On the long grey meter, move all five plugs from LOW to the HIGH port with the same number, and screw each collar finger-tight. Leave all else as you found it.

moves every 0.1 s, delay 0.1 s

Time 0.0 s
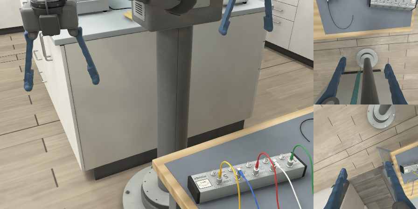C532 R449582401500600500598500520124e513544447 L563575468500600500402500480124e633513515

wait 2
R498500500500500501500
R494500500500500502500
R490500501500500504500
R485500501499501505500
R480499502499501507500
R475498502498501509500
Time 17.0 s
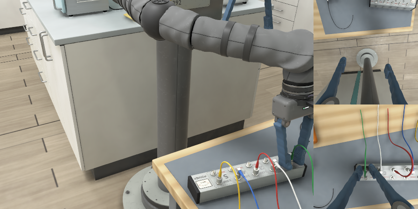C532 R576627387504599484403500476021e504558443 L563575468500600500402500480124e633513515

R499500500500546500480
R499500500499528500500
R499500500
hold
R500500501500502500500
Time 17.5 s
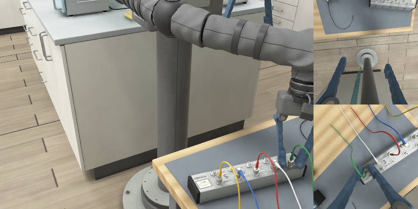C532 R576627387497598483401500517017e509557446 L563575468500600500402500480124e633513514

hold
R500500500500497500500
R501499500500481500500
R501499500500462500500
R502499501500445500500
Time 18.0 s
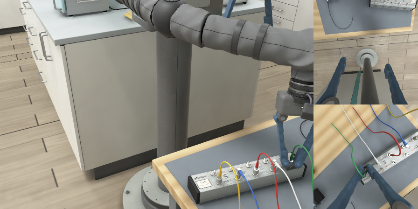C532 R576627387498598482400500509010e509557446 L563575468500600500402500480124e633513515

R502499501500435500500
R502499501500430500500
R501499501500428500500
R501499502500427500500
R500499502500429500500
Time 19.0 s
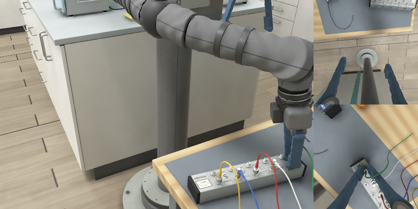C532 R577627388517598499491500400010e502556442 L563575468500600500402500480124e633513515

hold
hold
hold
R499499499500500500510
hold
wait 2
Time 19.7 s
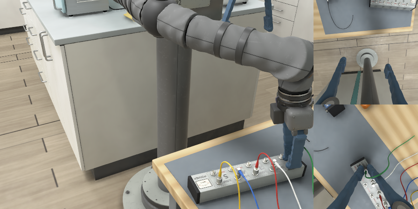C532 R577627388518598499494500400011e502556443 L563575468500600500402500480124e633513515

hold
hold
R500500499500510500500
R500500499500528500500
R500501498500547500500e490506497
R499501498500561500500
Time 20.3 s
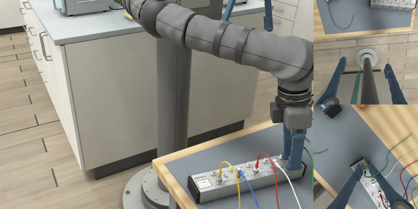C532 R577627388517598496479500402021e500556442 L563575468500600500402500480124e633513515

R499500498500569500500
R499499498500572500500
R498500499500573500500
R498500500500573500500
R498500500500567500500
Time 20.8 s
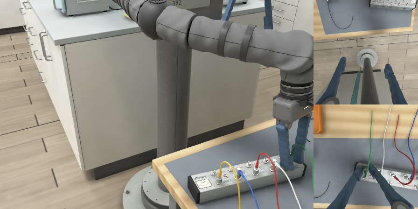C532 R577627387507599485409500458021e503557443 L563575468500600500402500480124e633513515

R499500500500554500500
R499500500499537501480
R500500500499520501500
hold
R500500500500503500500
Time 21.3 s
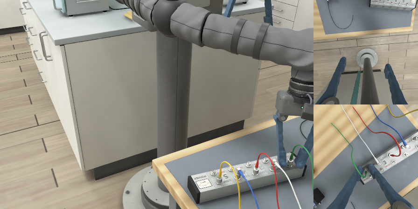C532 R576627387497598483401500515021e509557446 L563575468500600500402500480124e633513514

hold
hold
R500500500500490500500
R501499500500472500500
R501499500500453500500
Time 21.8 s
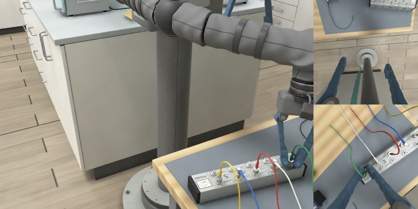C532 R576627387497598483401500514010e509557446 L563575468500600500402500480124e633513515

R502499500500439500500
R502499500500432500500e474503489
R501499501500428500500
R501499501500427500500
R500499502500426500500
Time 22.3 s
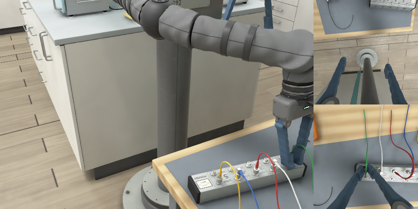C532 R577627387511599487423500436010e500557442 L563575468500600500402500480124e633513515

R500499501500433500500
R500499501500446500500
R499499500500463500510
R499499500500479500500
hold
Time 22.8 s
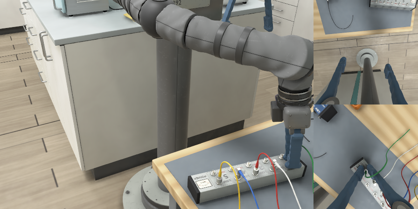C532 R577627388517599498488500401010e502556443 L563575468500600500402500480124e633513515

hold
hold
hold
R500501499500510500500
R500501499500528500500
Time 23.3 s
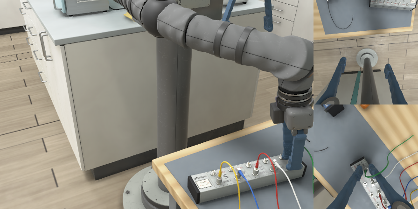C532 R577627388517599499493500400021e502556443 L563575468500600500402500480124e633513514

R500501499500547500500
R500500499500561500500
R499500499500568500500e498504500
R499500498500572500500
R498500499500573500500
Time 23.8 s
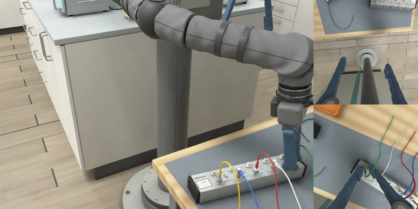C532 R577627387512599489433500426021e500557442 L563575468500600500402500480124e633513515

R499500499499573500500
R499500500499566500500
R498500500499554500500
R499499500500537500480
R499499500500521500500
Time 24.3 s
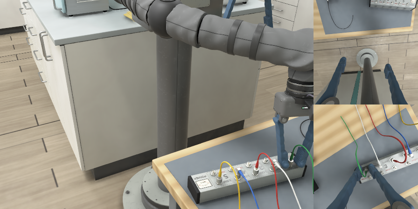C532 R576627387500599483400500500021e507557445 L563575468500600500402500480124e633513514

hold
hold
R500500500
hold
R500500500500490500500
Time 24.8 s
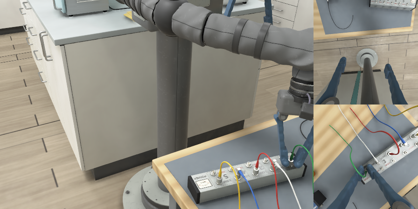C532 R576627387497599483402500518010e510557446 L563575468500600500402500480124e633513515

R501500500500472500500
R502500500500453500500
R502500500500439500500
R502500501500432500500
R502500501500428500500
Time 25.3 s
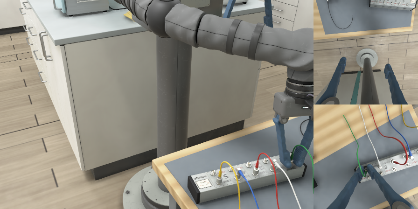C532 R577627387505599484405500470010e502557443 L563575468500600500402500480124e633513515

R501500501500427500500
R501500502499427500500
R500500501499434500500
R500500501500446500500
R500500501500463500510
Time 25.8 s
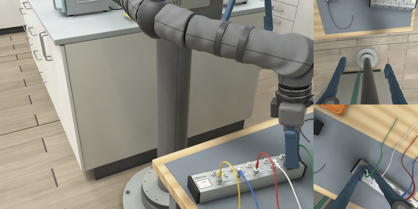C532 R577627388516599494462500408010e500556442 L563575468500600500402500480124e633513515

R499500500
R499500500499491500500
R499500499
hold
R500500500500500500500
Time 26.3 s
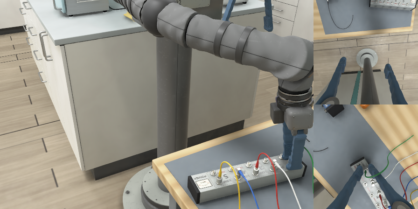C532 R577627388517599499493500400020e502556443 L563575468500600500402500480124e633513514

R500500500500510500500
R500500500500528500500e492505497
R500500499500547500500
R500500498500561500500
R499500498500569500500
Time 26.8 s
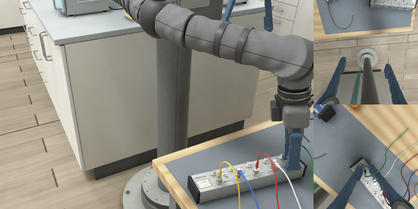C532 R577627388516599494464500407020e500557442 L563575468500600500402500480124e633513515

R499500498500572500500
R498500499500573499500
R499500499500573499500
R498499500499566500500
R499500500499554500500
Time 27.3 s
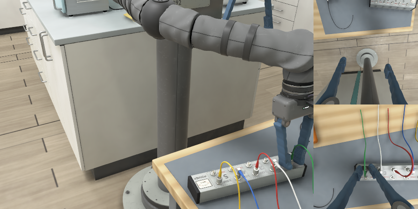C532 R576627387504599484403500476020e505557444 L563575468500600500402500480124e633513514

R499500500499537501480
R499500500500521500500
hold
hold
hold
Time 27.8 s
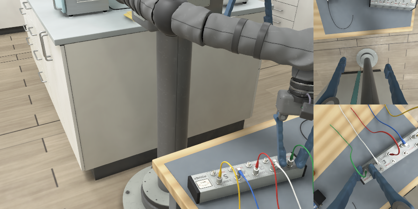C532 R576627387497598483402500517018e510556446 L563575468500600500402500480124e633513514

hold
R501500500500490500500
R501499500500472500500
R502499500500453500500
R502499500500439500500e473504488
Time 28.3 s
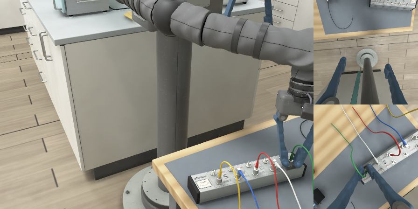C532 R576627387498598483400500509010e508556445 L563575468500600500402500480124e633513515

R502499501500432500500
R502499501500428500500
R501499501500427500500
R501499502500427500500
R500499502500434500500
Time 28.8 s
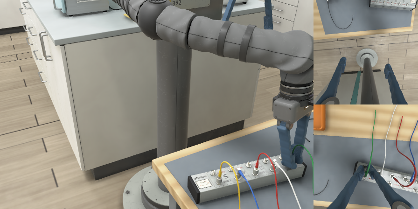C532 R577627388512599488430500429010e500557442 L563575468500600500402500480124e633513515

R500499501500447500500
R499499501499463500500
R499499500
hold
R499499499500497500500
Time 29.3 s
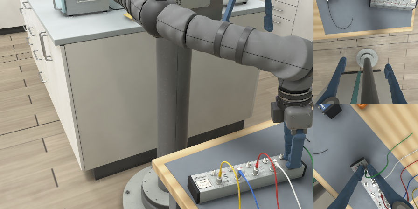C532 R577627388517598498491500400010e502556442 L563575468500600500402500480124e633513515

hold
hold
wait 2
R499499499500501500510
hold
hold
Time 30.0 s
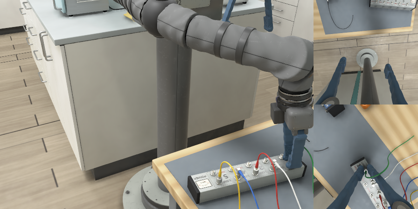C532 R577627388517598499494500400011e502556443 L563575468500600500402500480124e633513515

hold
R500501500500510500500
R500501499500528500500
R499501499500547500500
R499500499500561500500
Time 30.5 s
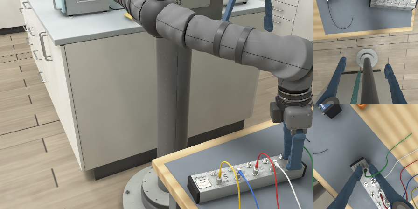C532 R577627388517598497485500401020e501556442 L563575468500600500402500480124e633513515

R499500499500568500500
R499500498500572500500e507503503
R499500499500573500500e516503507
R499500499500573500500
R499500500500566500500
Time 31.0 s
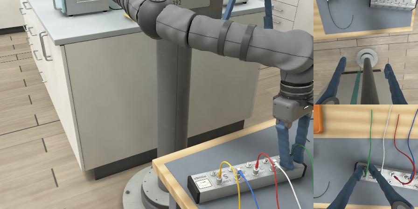C532 R577627387507599485409500458020e503557443 L563575468500600500402500480124e633513515

R499500500500554500500
R499500501499537500480
R499500500499521501500
hold
hold
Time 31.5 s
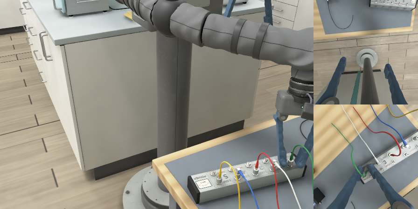C532 R576627387497598483401500517011e510557446 L563575468500600500402500480124e633513514

hold
hold
R501499500500490500500
R501499500500472500500
R502499500500453500500
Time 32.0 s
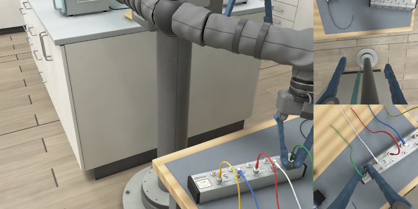C532 R576627387497598483401500514010e510557446 L563575468500600500402500480124e633513515

R502499500500439500500
R502499501500431500500
R502499501500428500500
R501499502500427500500
R501499502500427500500
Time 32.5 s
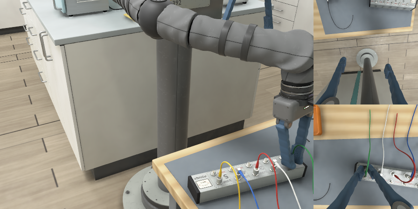C532 R577627387512598488430500429010e500557442 L563575468500600500402500480124e633513515

R500499502500434500500
R500499501500447500500
R500499501500464500510
R500499500500480500500
hold
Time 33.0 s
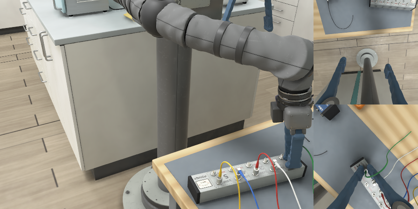C532 R577627388517598498488500401010e502556442 L563575468500600500402500480124e633513515

hold
R499500500
hold
R499501500500510500500
R500501499500528500500
R500501499500547500500e488505496
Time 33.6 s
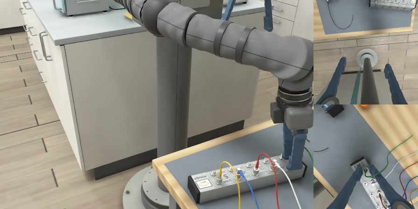C532 R577627388517598499492500400020e502555443 L563575468500600500402500480124e633513515

R500500499500561500500e491505497
R499500499500568500500e498505500
R498499498500571500500
R498500499500573500500
R499500499499573500500
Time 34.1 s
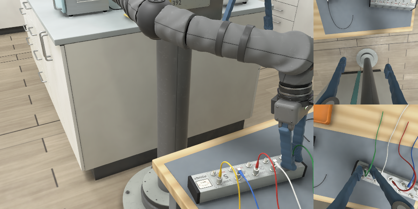C532 R577627387510599487419500441020e501557442 L563575468500600500402500480124e633513515

R499500500499566500500
R499499500499554500500
R499499500500537500480
R499500500500521501500
hold
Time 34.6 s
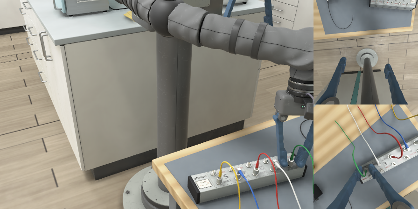C532 R576627387499598483400500510020e508557445 L563575468500600500402500480124e633513514

hold
hold
hold
hold
hold
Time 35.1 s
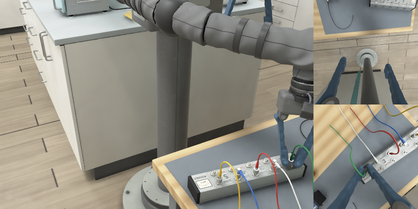C532 R576627387496598483402499518010e510556446 L563575468500600500402500480124e633513515

R500500500500490500500
R501500499500472500500
R501499500500453500500
R502499500500439500500
R502499500500432499500
R502499501500428499500
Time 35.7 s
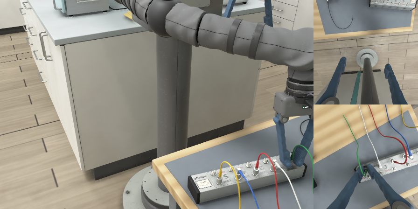C532 R577627387504599483404499470010e503556443 L563575468500600500402500480124e633513515

R501499501500427500500
R501499502500426500500
R501499501500433500500
R500499501500446500500
R500499501500463500510
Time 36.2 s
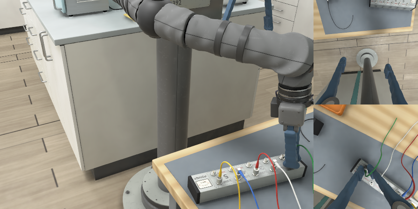C532 R577627388516599495469500405010e501556442 L563575468500600500402500480124e633513515

hold
R500499500500491500500
hold
hold
hold
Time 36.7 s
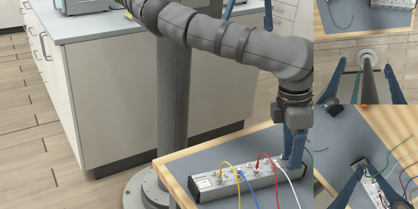C532 R577627388517599499493500400021e503555443 L563575468500600500402500480124e633513514

R500501500500510500500
R500501500500528500500e489505496
R499501499500547500500e487506495
R499500499500561500500
R499500498500568500500
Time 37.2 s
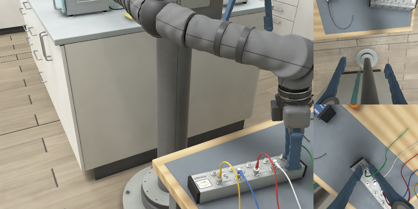C532 R577627388516599495472500404021e501556442 L563575468500600500402500480124e633513515

R499500498500572500500
R499500498499573500500
R499500499499573500500
R499499500499566500500
R498500500499554500500
